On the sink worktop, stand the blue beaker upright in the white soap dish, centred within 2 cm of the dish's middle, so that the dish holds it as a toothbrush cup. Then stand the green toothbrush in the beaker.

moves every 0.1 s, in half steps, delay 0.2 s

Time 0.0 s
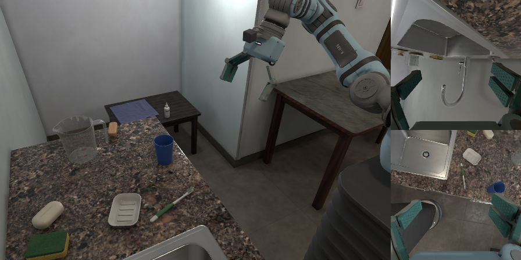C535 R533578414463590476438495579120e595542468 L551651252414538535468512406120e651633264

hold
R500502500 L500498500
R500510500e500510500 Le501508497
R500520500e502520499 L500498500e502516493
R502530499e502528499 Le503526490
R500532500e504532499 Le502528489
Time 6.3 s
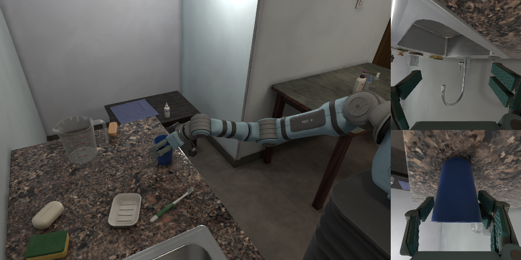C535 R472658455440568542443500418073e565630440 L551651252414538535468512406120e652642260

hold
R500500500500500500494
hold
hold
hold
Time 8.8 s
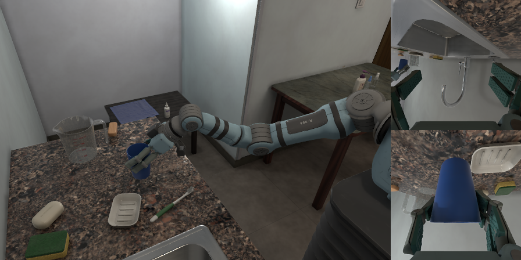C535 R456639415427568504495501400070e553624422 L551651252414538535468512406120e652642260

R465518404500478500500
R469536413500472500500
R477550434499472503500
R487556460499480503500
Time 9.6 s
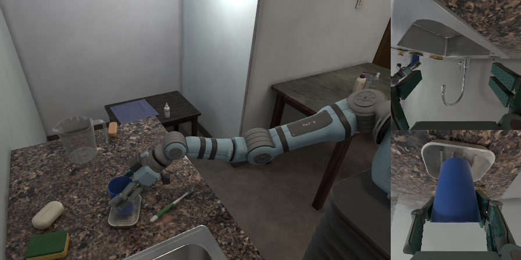C535 R446653390428568488517501402070e548618405 L551651252414538534468512406120e652642260

hold
hold
hold
R500502500500500500534
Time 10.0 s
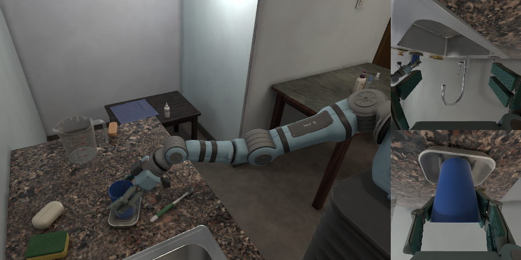C535 R447655390428568488517501402070e548618404 L551651252414538535468512406120e652642260

hold
hold
R500500500
hold
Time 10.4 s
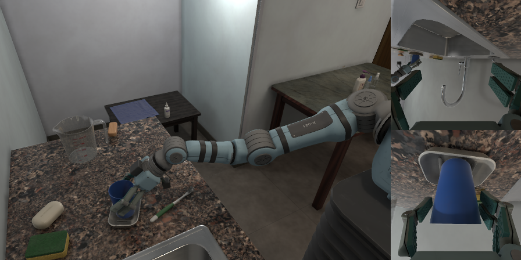C535 R447656390428568488517501402098e548619404 L551651252414538535468512406120e652642260

hold
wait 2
R506474504499500498500
R514446508
R528430513502494493500
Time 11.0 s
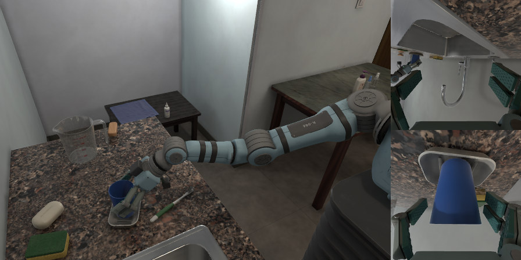C535 R447656390428568488517501402105e548619404 L551651252414538535468512406120e652642260

R543428516503490486500
R546444512502484478500
R544468513504480471500
R544486513507476467500
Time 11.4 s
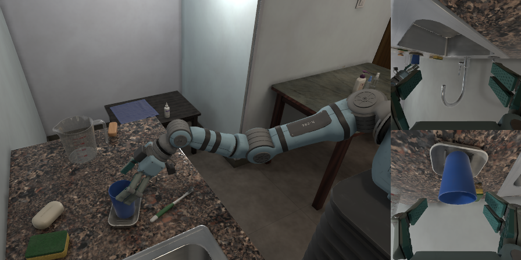C535 R452643392432572486521500402105e548619409 L551651252414538535468512406120e652642260

R546494512509476467500
R548502514509476467500
R550508517509476469500
R551514521512476470500
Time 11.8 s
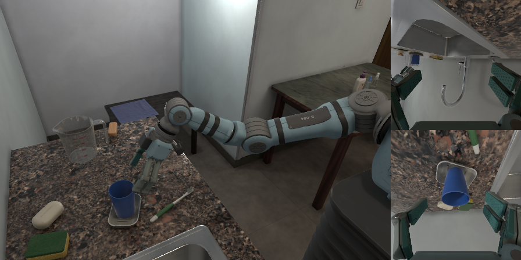C535 R461638394451585480536499407105e545612411 L551651252414538535468512406120e652642260

R553518520514476469500
R553526520516476468500
R551530521516476470500
R548534520517476472500
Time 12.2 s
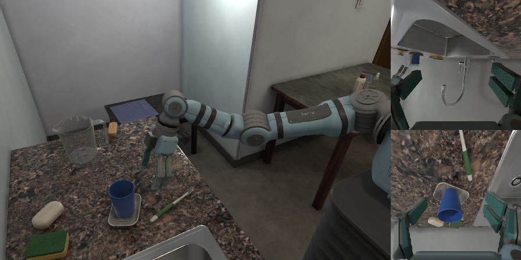C535 R472641398473594481551497414105e544607412 L551651252414538535468512406120e652642260

R548536520520476473500
R546542519520476473500
R541546518517480476460
R535546514512486482460
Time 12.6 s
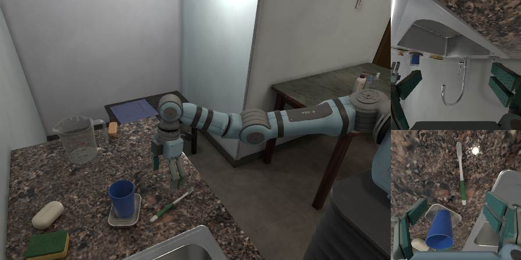C535 R482648403495599490564496424105e543605410 L551651252414538535468512406120e652642260

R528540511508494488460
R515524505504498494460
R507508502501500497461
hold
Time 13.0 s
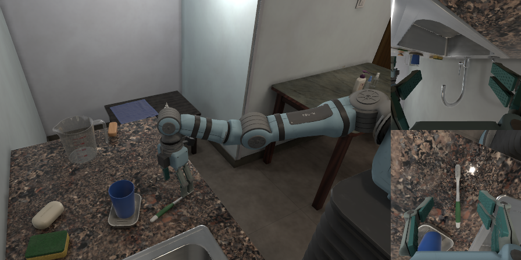C535 R489657406508600499571494430075e544607408 L551651252414538535468512406120e652642260

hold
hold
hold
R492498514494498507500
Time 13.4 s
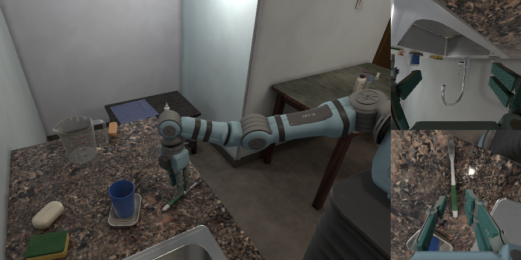C535 R489658406509600499571493430036e544608408 L551651252414538535468512406120e652642260

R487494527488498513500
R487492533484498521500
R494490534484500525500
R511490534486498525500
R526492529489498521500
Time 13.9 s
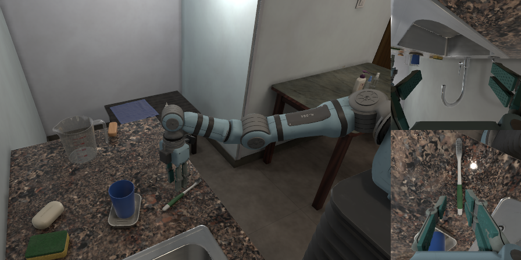C535 R487657410501600493573495431036e546612415 L551651251414538535468512406120e652642260

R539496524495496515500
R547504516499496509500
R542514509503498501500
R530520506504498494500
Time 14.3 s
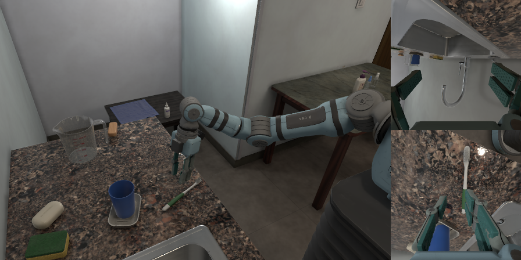C535 R492655416484598486574502433036e556623431 L551651252414538535468512406120e652642260

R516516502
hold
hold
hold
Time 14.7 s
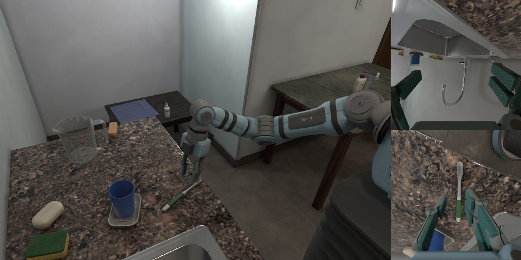C535 R498658418485598488575504434036e561626437 L551651252414538535468512406120e652642260

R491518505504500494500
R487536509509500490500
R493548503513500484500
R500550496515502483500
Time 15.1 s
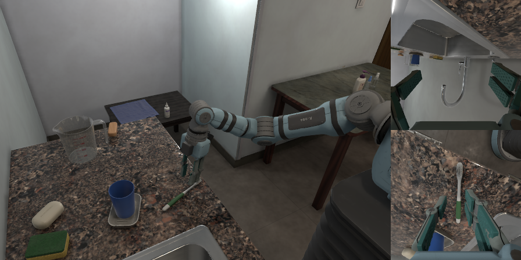C535 R498660418487598489575503434036e560626435 L552651252414538535468512406120e652642260

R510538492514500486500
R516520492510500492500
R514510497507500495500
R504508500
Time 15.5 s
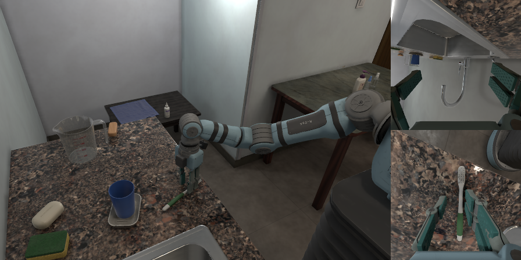C535 R497669418498600497575500434036e556627426 L551651252414538534468512406120e652642260

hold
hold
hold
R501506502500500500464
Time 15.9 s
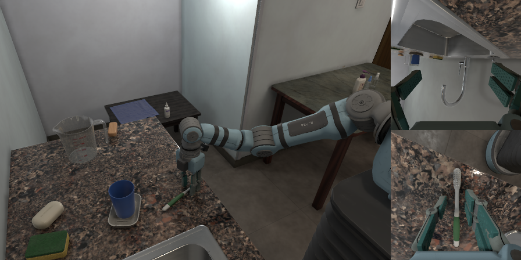C535 R499670417500600500575500434036e556628425 L552651251414538535468512406120e652642260

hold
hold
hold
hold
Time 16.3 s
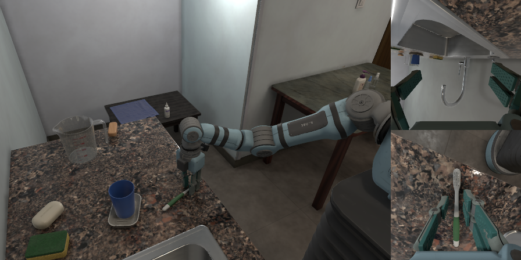C535 R499671417500600500575500434021e557628425 L552651252414538535468512406120e652642260

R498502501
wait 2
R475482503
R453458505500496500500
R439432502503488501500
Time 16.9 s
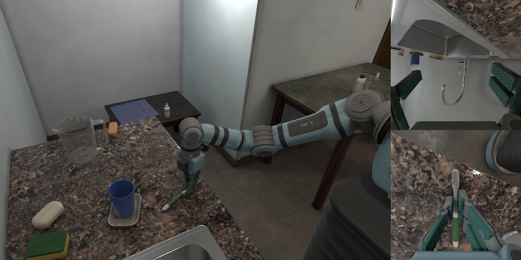C535 R499671417500600500575500434009e557628425 L552651252414538535468512406120e652642260

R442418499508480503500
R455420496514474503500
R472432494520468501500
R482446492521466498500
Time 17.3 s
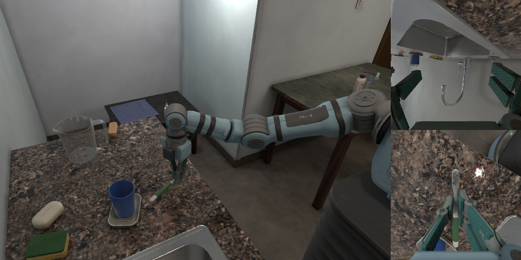C535 R487657418500600502581501442009e547614417 L551651252414538534468512406120e652642260

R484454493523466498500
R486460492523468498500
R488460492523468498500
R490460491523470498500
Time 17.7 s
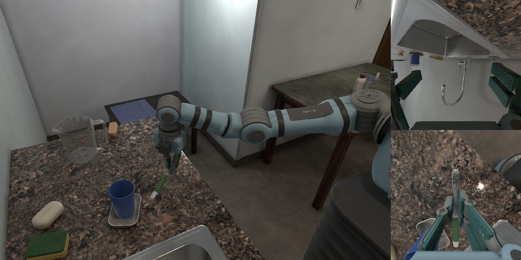C535 R483646416499599517593507463009e543603409 L551651252414538534468512406120e652642260

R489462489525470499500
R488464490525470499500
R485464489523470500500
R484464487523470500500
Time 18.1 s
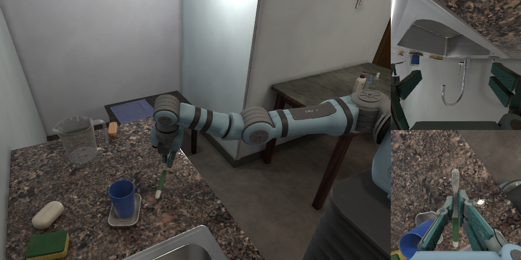C535 R481638414495594533599510486009e542599402 L551651252414538534468512406120e652642260

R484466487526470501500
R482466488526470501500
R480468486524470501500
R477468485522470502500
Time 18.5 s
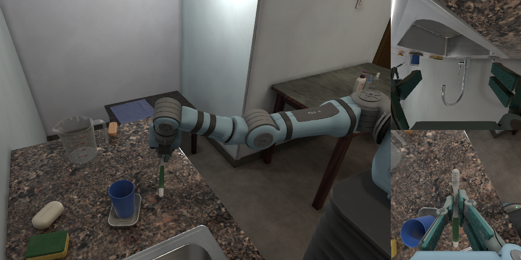C535 R477631412486587547599510510009e542597396 L551651252414538534468512406120e652642260

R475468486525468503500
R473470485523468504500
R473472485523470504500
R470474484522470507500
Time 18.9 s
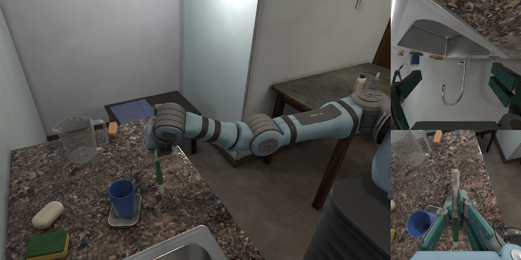C535 R473624409474578557594507534009e543598390 L551651252414538535468512406120e652642260

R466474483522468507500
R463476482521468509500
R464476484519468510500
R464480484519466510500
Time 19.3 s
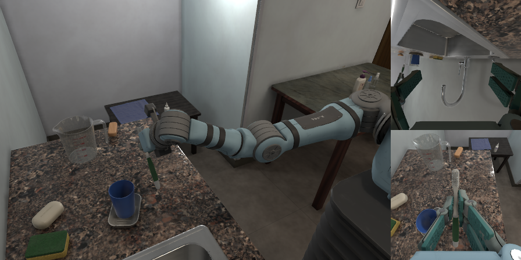C535 R466618405458567561584503555009e544600387 L551651252414538535468512406120e652642260

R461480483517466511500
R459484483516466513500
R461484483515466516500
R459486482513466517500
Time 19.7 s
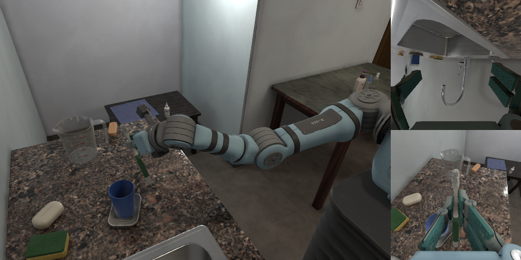C535 R458614402439556556568500573009e546605386 L551651252414538535468512406120e652642260

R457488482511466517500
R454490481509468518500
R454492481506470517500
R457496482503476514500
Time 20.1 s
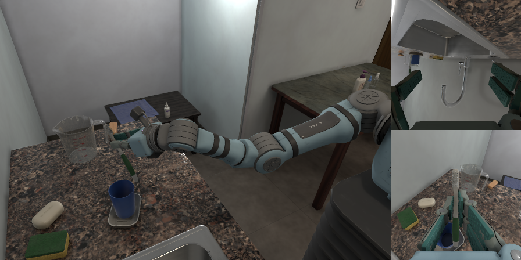C535 R449611398422543545549499587009e547610388 L551651252414538535468512406120e652642260

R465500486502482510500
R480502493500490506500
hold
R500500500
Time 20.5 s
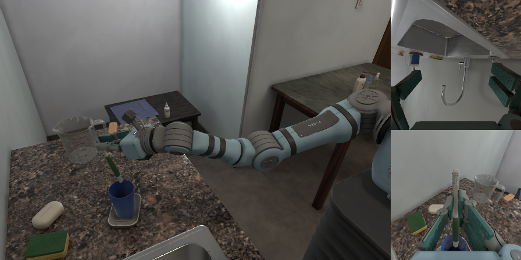C535 R441610394412535533536500593009e546610390 L551651252414538535468512406120e652642260

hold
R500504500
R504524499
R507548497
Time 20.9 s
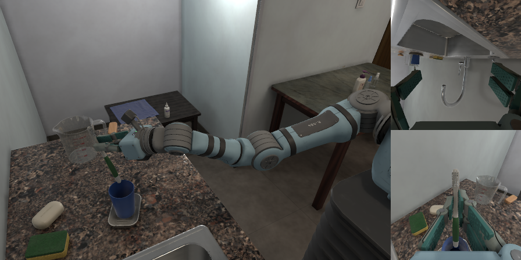C535 R441610394412534532535500594009e546610391 L551651252414538535468512406120e652642260

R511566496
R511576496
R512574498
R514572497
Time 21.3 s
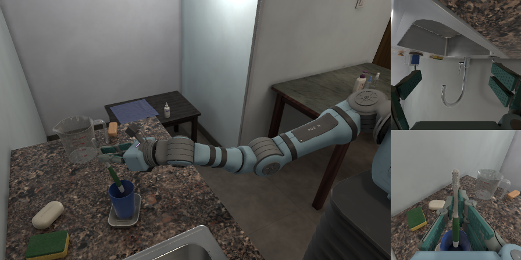C535 R442621393412534532535500594009e548616391 L551651252414538535468512406120e652642260

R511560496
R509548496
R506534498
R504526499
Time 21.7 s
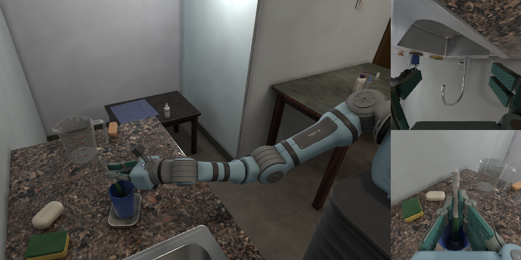C535 R444635393412534533535501594009e552624391 L551651252414538535468512406120e652642260

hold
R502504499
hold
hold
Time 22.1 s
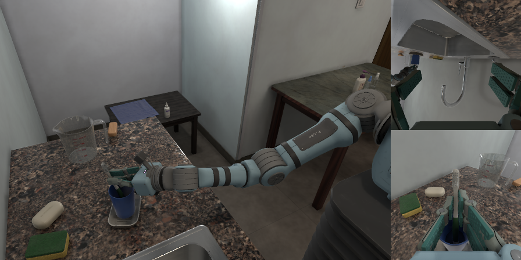C535 R445640392412534533535500594009e553625391 L551651252414538535468512406120e652642260

R500498500500500500519
hold
hold
hold
hold
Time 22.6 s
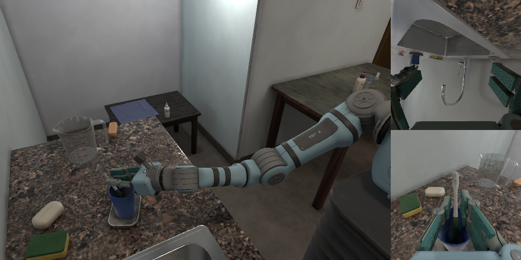C535 R445640392412535533535500594025e553625391 L551651252414538535468512406120e652642260

hold
R508498499
R519492495
R537484486500500500540
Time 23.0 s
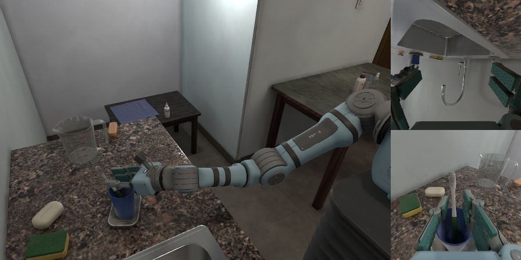C535 R445639392412534533535500594028e553625391 L551651252414538535468512406120e652642260

R556472478500500500540
R566466477500500500540
R566466477500502500540
R559468480501502502540
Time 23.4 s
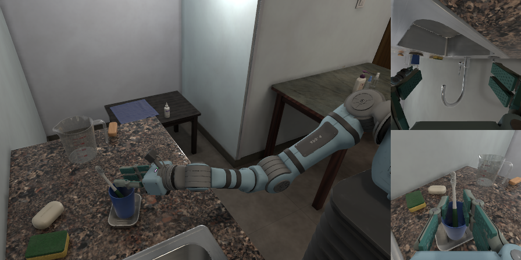C535 R454635389412535532534501594028e558632391 L551651252414538535468512406120e652642260

R544476485501502502540
R524486491502502499540
R509492496
hold
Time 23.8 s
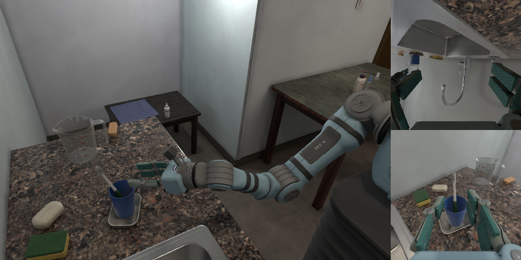C535 R465629385412534532534501594053e564638388 L551651252414538535468512406120e652642260

hold
hold
hold
hold
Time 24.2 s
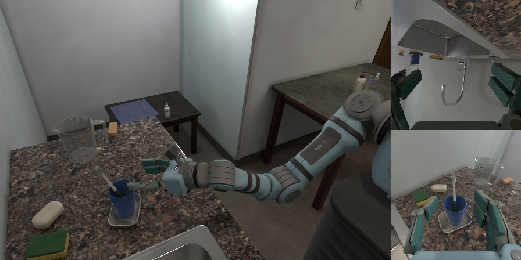C535 R466629385412534533535500594070e565638387 L551651252414538535468512406120e652642260

hold
hold
hold
hold
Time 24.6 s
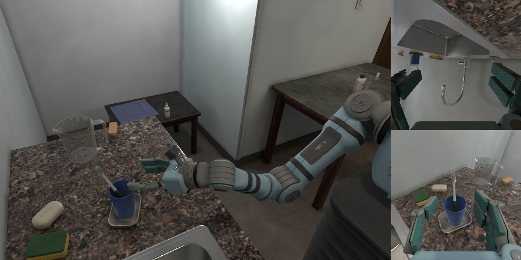C535 R466629385412534533535500594070e565638387 L551651252414538535468512406120e652642260

hold
hold
hold
hold
